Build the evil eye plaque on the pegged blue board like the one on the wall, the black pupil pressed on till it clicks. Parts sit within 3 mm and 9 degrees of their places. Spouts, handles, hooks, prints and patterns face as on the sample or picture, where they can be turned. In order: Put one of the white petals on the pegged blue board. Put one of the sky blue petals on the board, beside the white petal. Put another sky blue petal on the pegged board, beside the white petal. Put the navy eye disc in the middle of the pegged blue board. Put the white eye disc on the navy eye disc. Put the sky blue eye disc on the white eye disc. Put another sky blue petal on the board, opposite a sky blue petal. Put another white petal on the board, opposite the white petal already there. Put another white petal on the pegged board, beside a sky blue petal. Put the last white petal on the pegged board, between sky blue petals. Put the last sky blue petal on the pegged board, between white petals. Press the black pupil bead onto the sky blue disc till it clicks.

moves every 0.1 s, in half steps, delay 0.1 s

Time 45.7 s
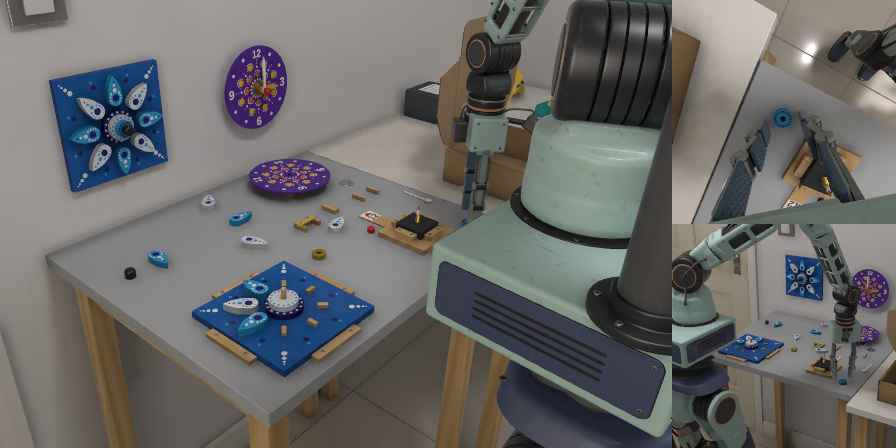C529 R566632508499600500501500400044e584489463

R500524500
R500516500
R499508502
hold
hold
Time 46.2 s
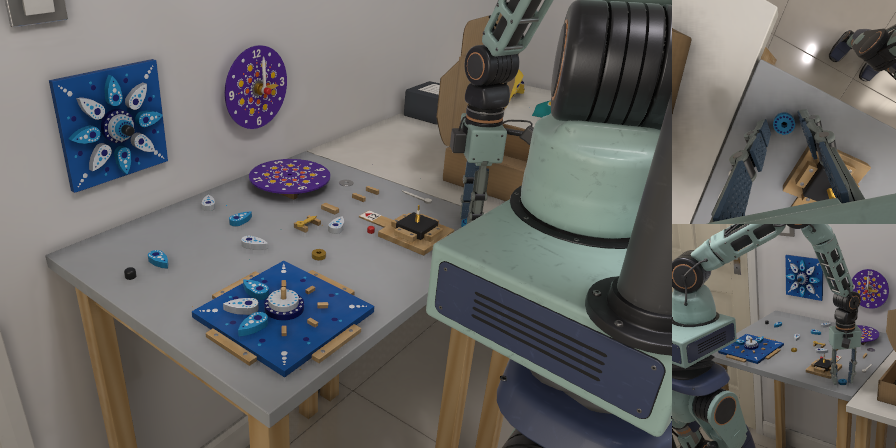C529 R566637508499600500501500400044e583492465

R500500500500500500477
hold
hold
hold
hold
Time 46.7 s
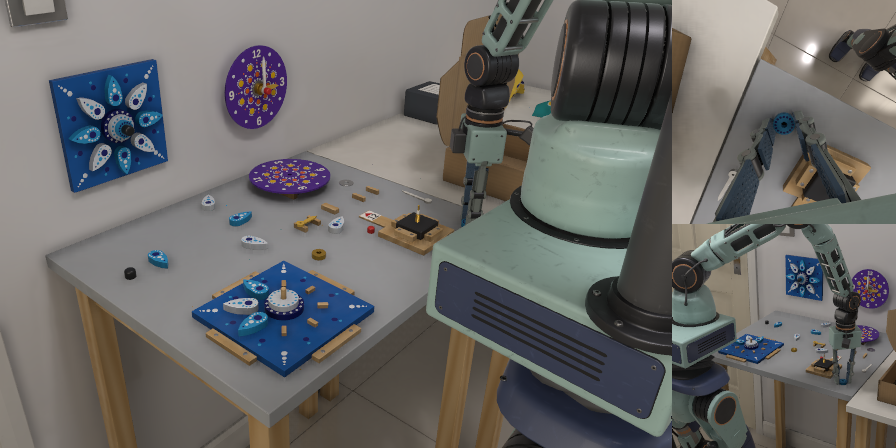C529 R566637508499600500501500400029e583492465

hold
R500496500
R500480500
R499462497
R489442491
R477432478500502500500
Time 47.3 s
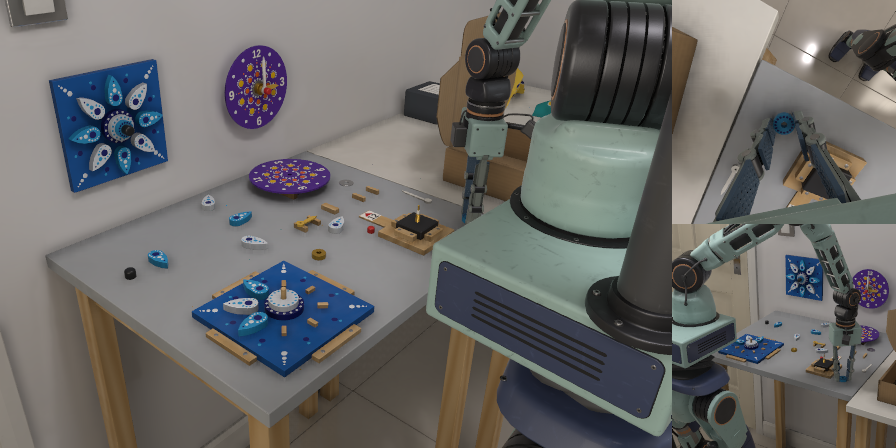C529 R566632508499600500501500400029e584489463

R454438461
R434450443500502500500
R423464434498502499500
R418472429497504501500
R416482429
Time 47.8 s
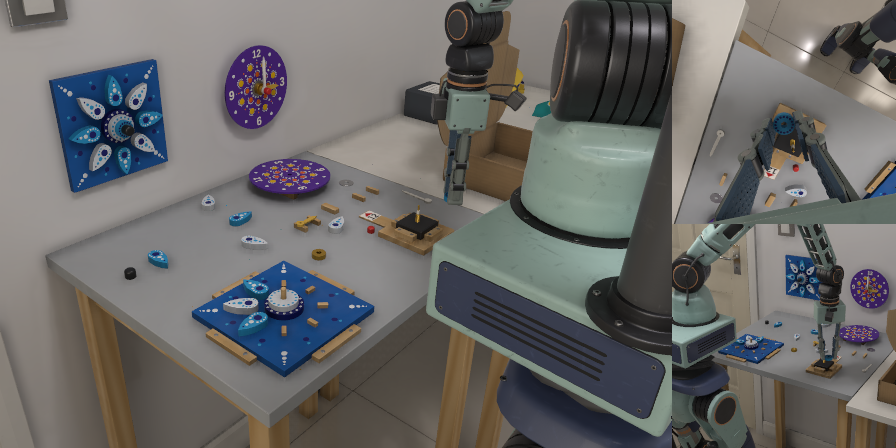C529 R552617496500600501500501400029e574474453

R416488429
R415490426500502500500
R417494427
R418498429497502501500
R418500429497504501500
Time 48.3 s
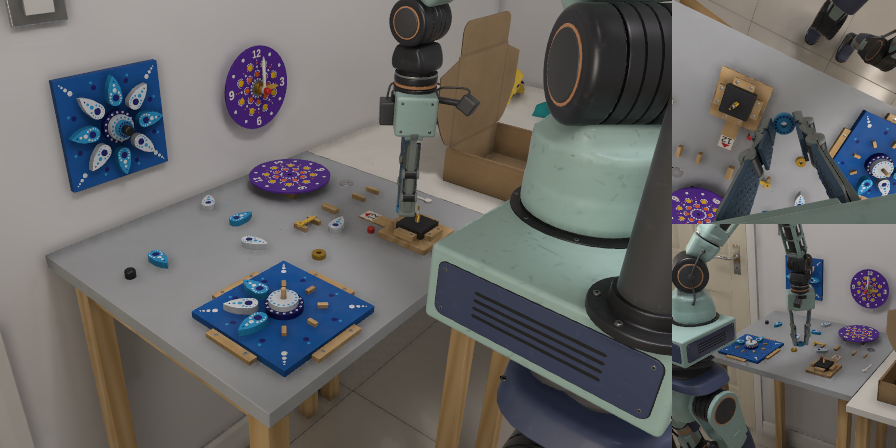C529 R529614475500600501497501400028e557467445

R414502428
R416504429500502500500
R417506427e439502474
R416508429499502502500
R418512429499502502500
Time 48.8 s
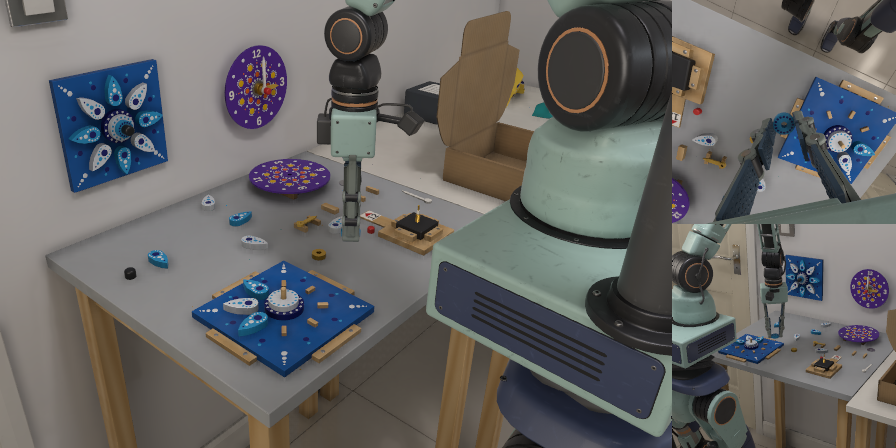C529 R506615455500600500495500400028e539466437

R418518429499504502500
R427522438
R445524453500502500500
R467524472
R488524488
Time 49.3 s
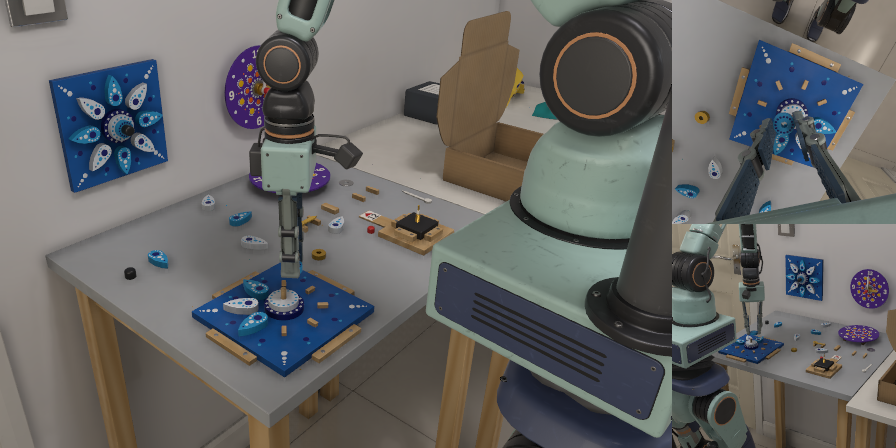C529 R486620438500600500492500400028e521470430

R497514497
R498504499
hold
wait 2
R502504501500502500500
R500508500
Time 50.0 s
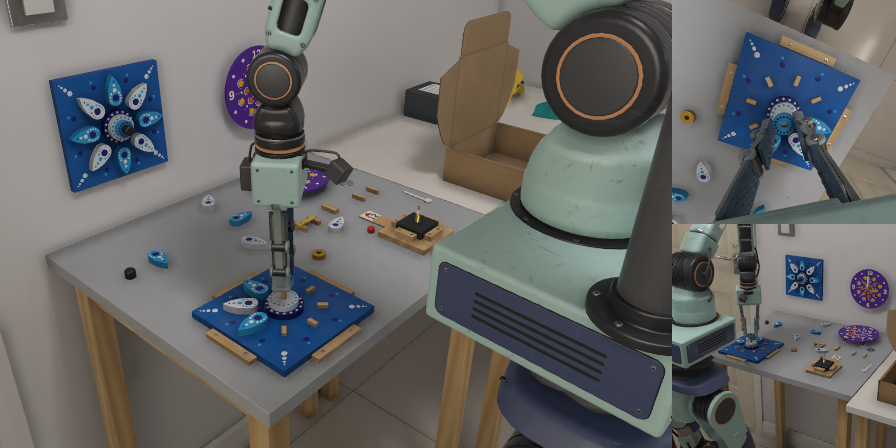C529 R484623436500600500492500400029e517472429

R500510500
R499510502
R499510502
R500512500
R500512500
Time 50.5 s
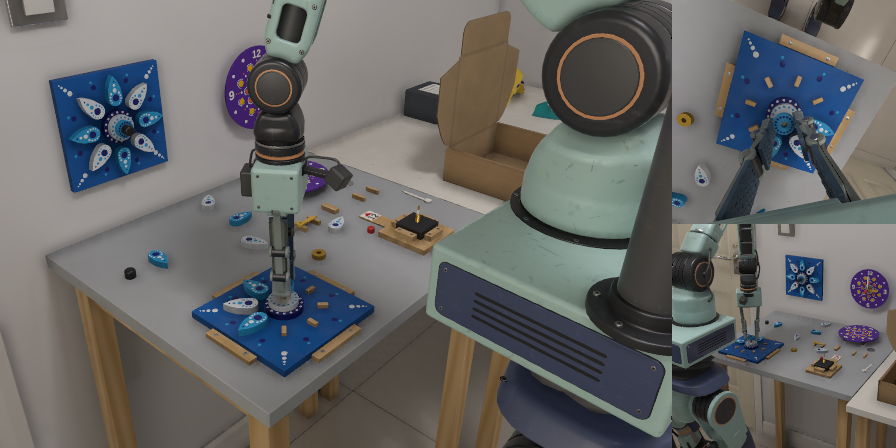C529 R484625437500600500491500400029e516474430

R500510500
R500510500
R500510500
R500508500
R500506500
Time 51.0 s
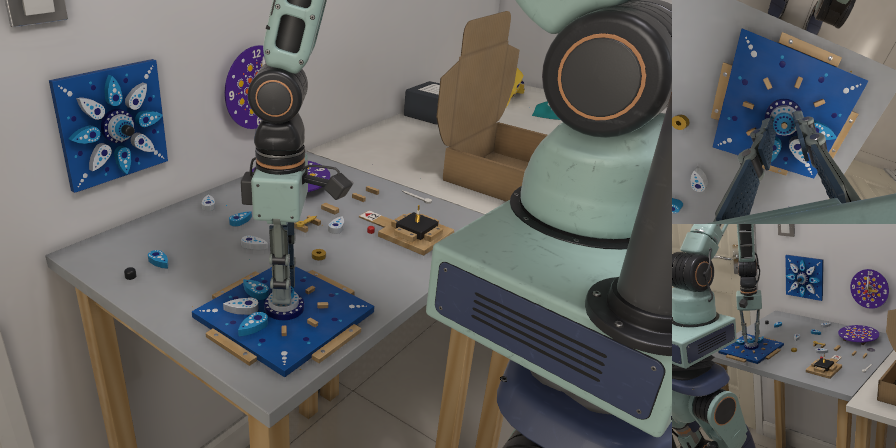C529 R484629437500600500491500400029e513476430

hold
hold
R500500500500500500510
R500500500500500500509
hold
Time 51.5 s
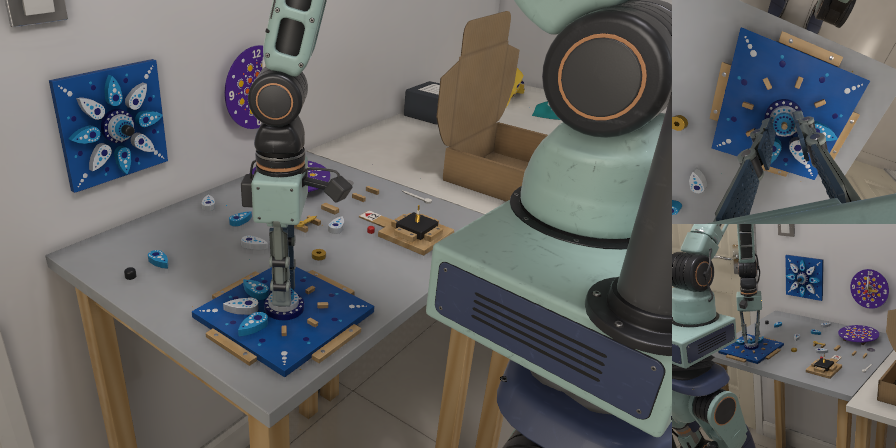C529 R484629437500600500491500400033e513477431

hold
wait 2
R500482500
R498462504500498500500
R491452524500492500500
R485456548500484500503
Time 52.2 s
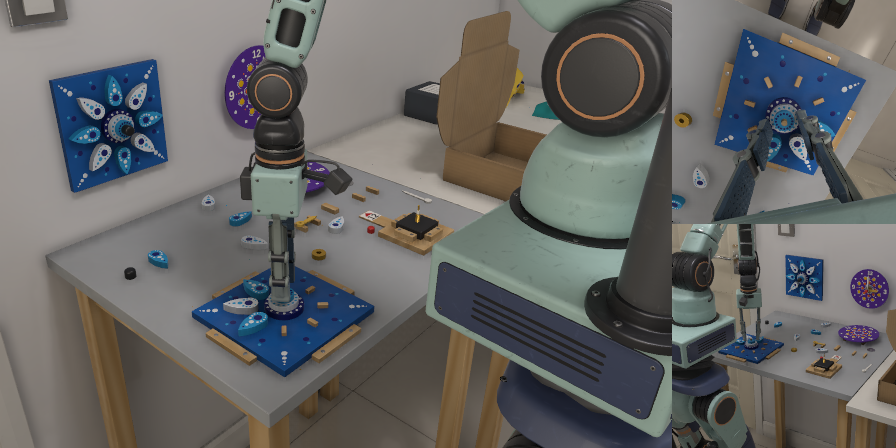C529 R484625437499600500492500400038e516474430

R476466572500478500500
R471480583500474500500
R468490589500472500500
R468496589500472500500
R469500591500472500500
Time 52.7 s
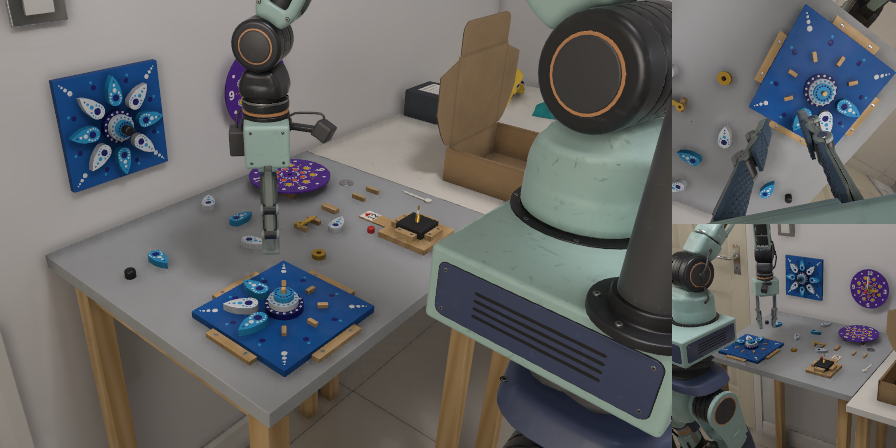C529 R477617456500600500513500401041e525475441

R469502591500472500500
R468504593502472501500
R467506591502472501500
R468510589502472501500
R468514589501472503500
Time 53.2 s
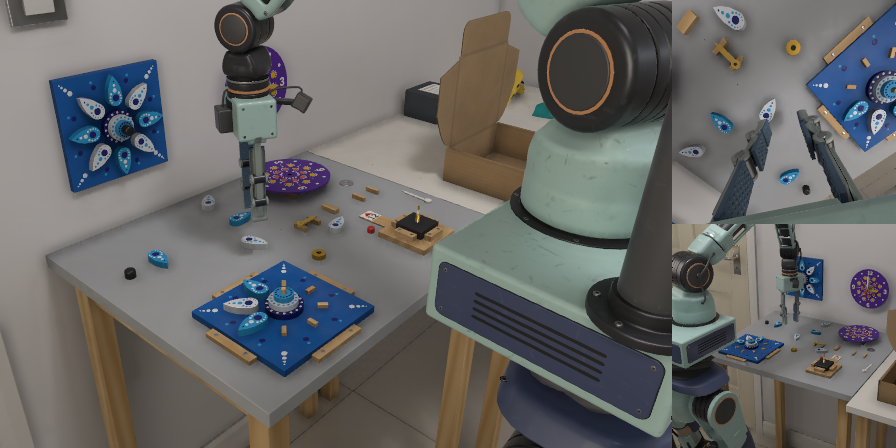C529 R469617481500600500539500408041e527488454

R470520590502470501500
R472526584502472501500
R473534573502472501500
R477538560502472501500
R484536535502476501500
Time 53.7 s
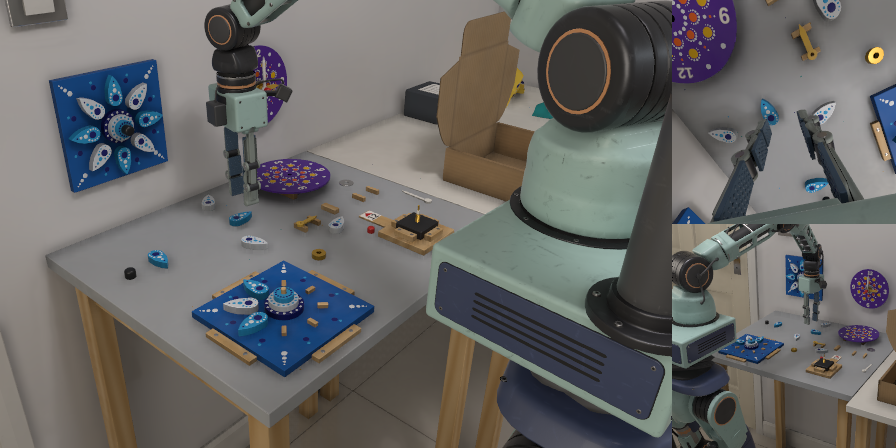C529 R461623504500600499562499422041e524509464

R494530513502484501500
R499516502502492501500
hold
R500500500
hold
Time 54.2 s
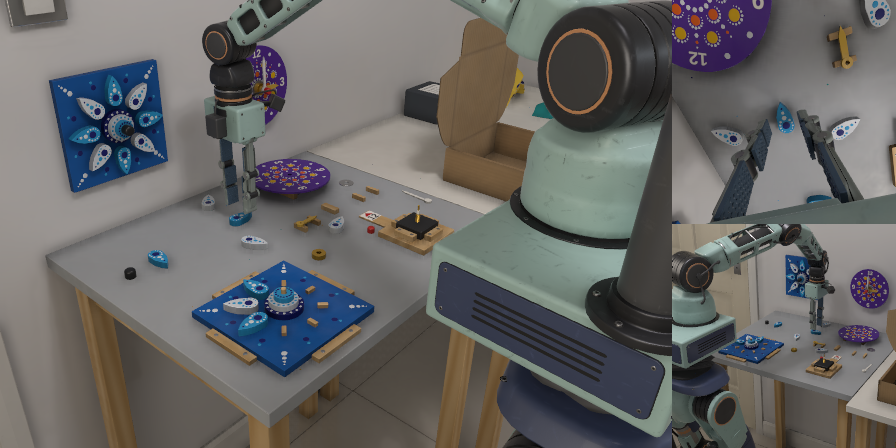C529 R459630509500600500572500431041e522517466

R500502500
R498510499
R499522497
R501528498500498500500
R500526500
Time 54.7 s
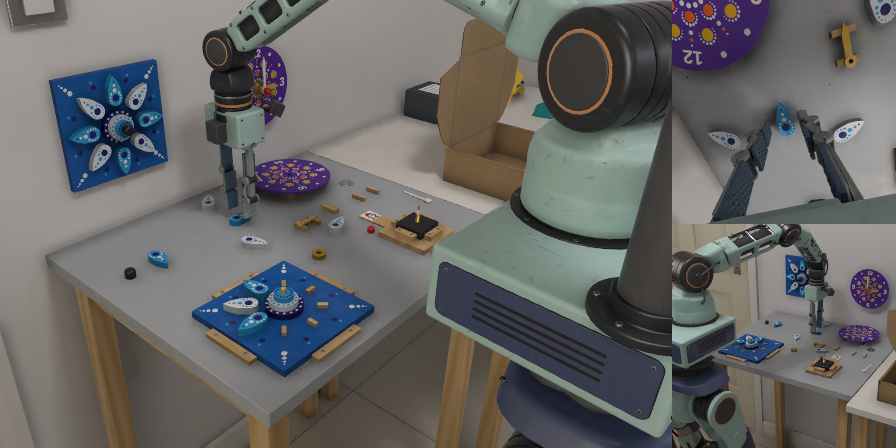C529 R459633509500600500572500431041e521518466

R498518499
R498510499
R500504500
hold
R500500500500500500476
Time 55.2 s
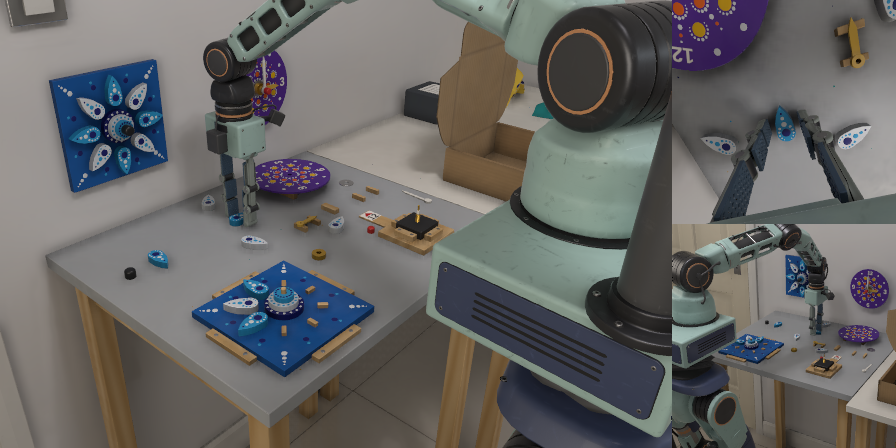C529 R459636509500600500572500431041e521521466

hold
hold
hold
hold
hold
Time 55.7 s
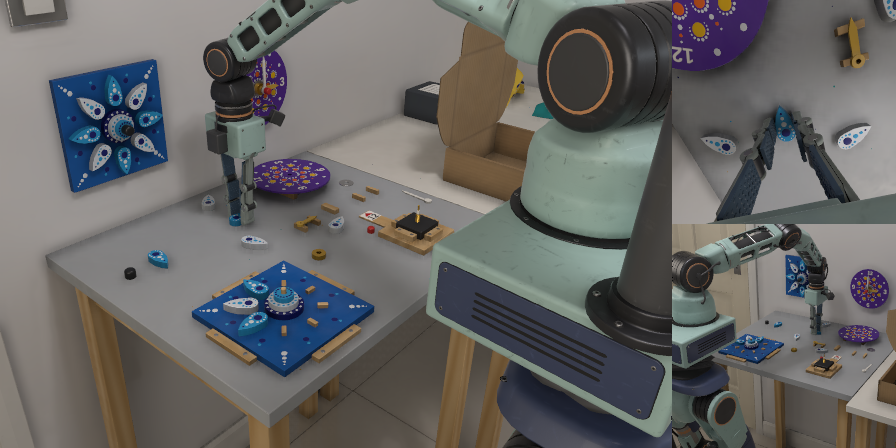C529 R459636509500600500572500431025e521521466

R500496500
R501482498
R504464491e517468501
R518458471
R532460449
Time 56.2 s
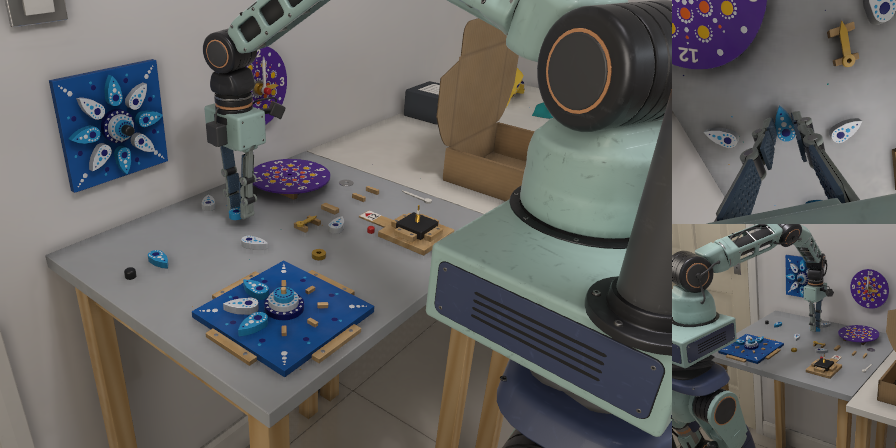C529 R460631507500600500572500431025e522518466

R541470429
R547478421498498499500
R548486419
R547490421498498499500
R548492419
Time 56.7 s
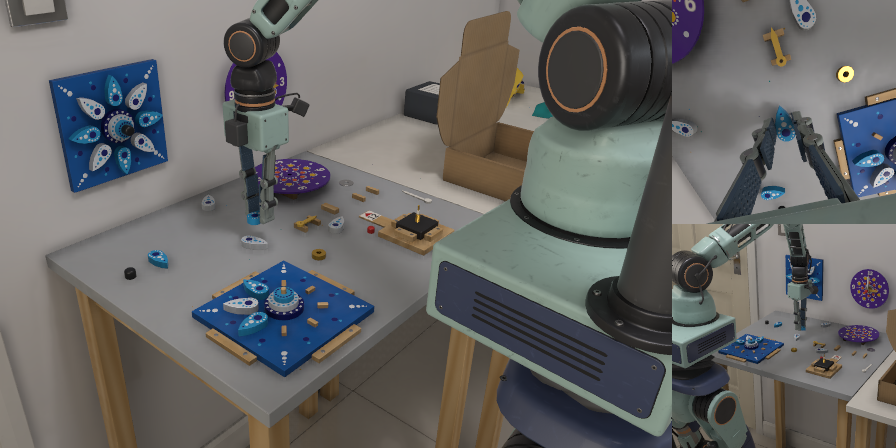C529 R471625487499600501573501432025e530497462

R549496417498498499500
R546498418
R549502417498498499500
R546504418498498499500
R546508420
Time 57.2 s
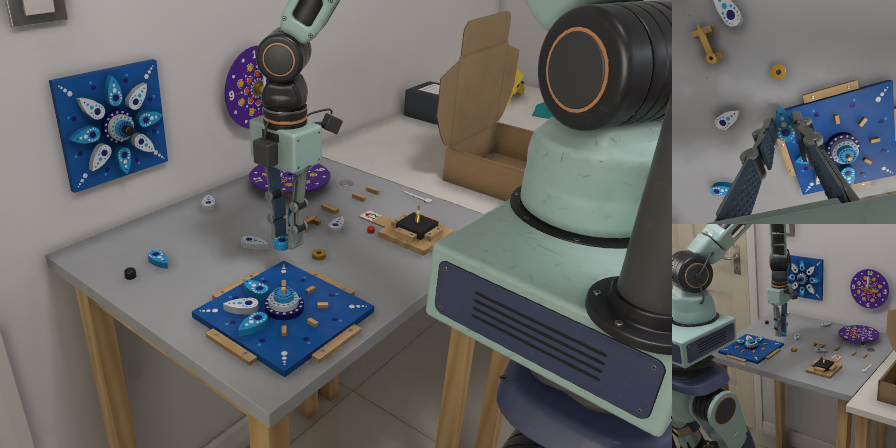C529 R485624465499600501574501433025e532482453

R543512425498498499500
R537516438
R525520459
R511520481499498497500
R504514491
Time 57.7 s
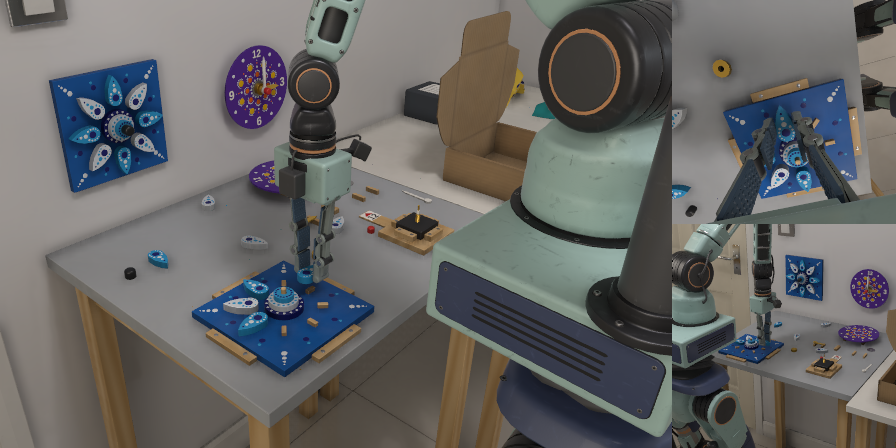C529 R494628449499600500575501434025e527477444

R501506498500500500500
hold
R500500500
hold
R499504502500498500500
R498508504
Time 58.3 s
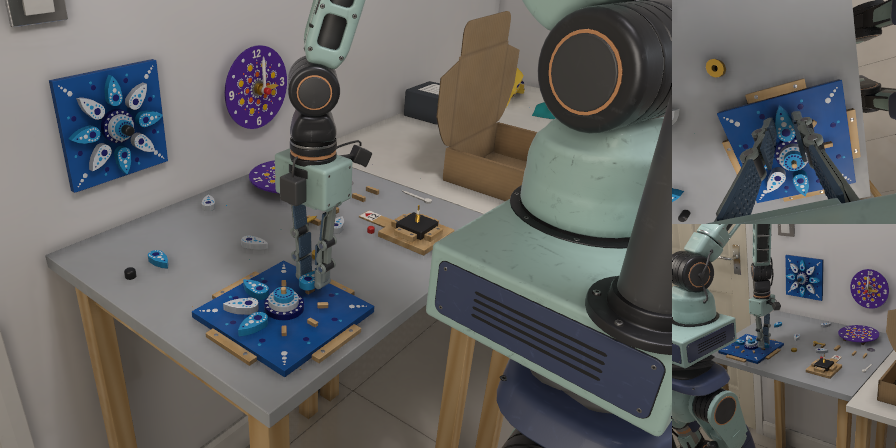C529 R495630448500600500575500434025e525478444

R499510502
R500510500
R500510500
R500510500
R500508500
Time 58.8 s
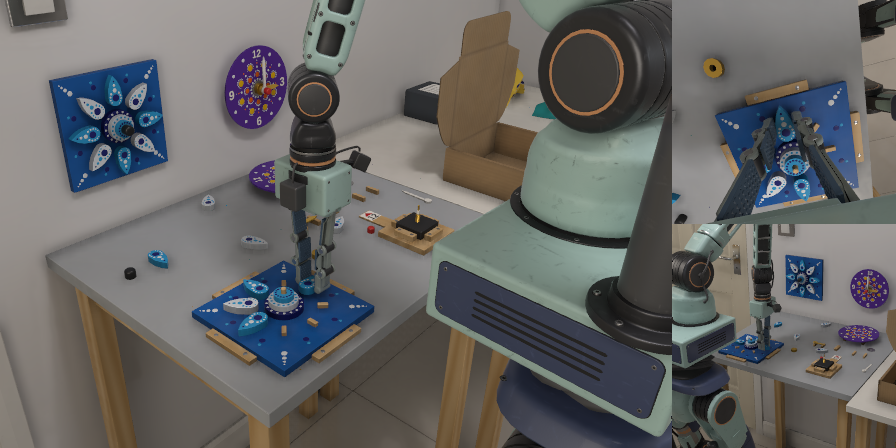C529 R494632448500600500576500435025e523480445

R500506500
R500504500
hold
hold
R500500500500500500510
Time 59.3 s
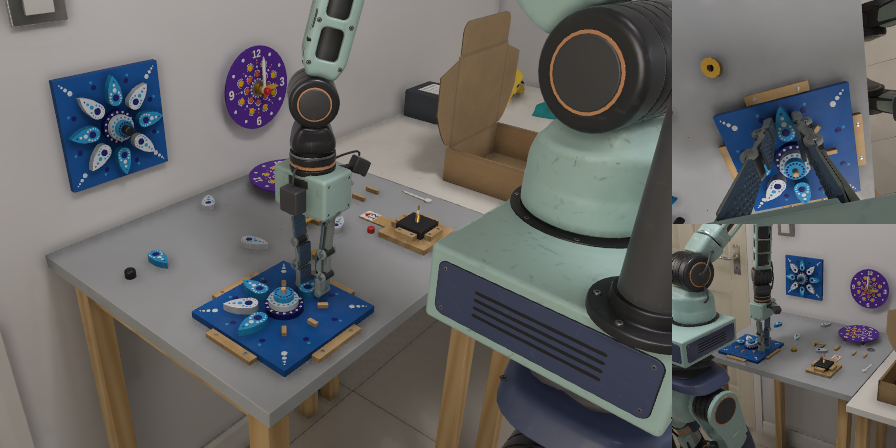C529 R494634448500600500576500435025e522481445

R500500500500500500506
hold
hold
hold
hold
R500482500
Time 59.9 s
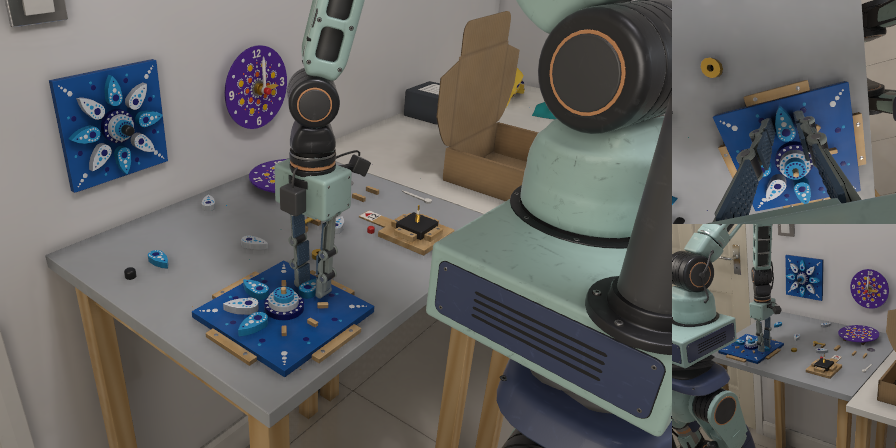C529 R494634448500600500576500435031e522481445

R501464507
R507460534500496500500
R511468562500492500500
R514478579500488500500
R514488584500486500500
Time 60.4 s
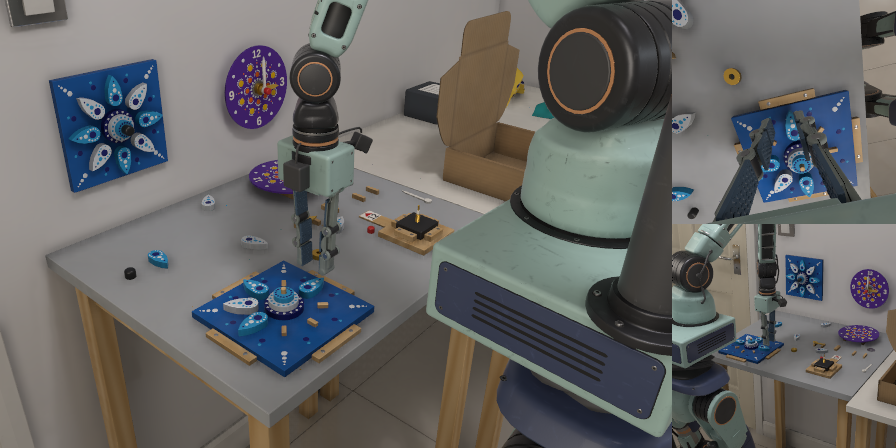C529 R496626456500600500578500437031e533477448

R514494584499486502500
R515498586500486500500e557530544
R517500587500486500500e548532540
R516502589500486500500e541534534
R514506584500486500500
